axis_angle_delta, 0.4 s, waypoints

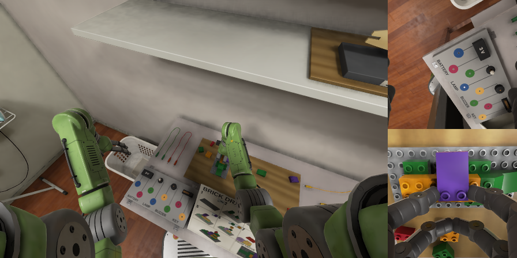R 495 -190 79, 1 1 -100, -90 44 0, 24, tips 18 -19 146, 18 22 146, -18 5 141, -18 -5 141. L 410 338 283, 0 0 -100, 54 -84 0, 126, tips 18 74 147, 18 -74 147, -18 -74 147, -18 74 147. Base. Camera 105 -3 903, 58 -3 -81, -5 -100 0

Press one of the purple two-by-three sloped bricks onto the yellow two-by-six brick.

right position: -0.2 0.0 -1.1; rotation: -0.18 0.62 0.77 0.1; gripper: 0.9; thumb: 0.0 3.2 -1.6; index: 0.1 -4.5 -2.7; middle: 0.0 -2.6 -1.7; ring: 0.0 2.5 -1.7
left position: 0.0 0.0 0.0
base: 0.0 0.0 0.0
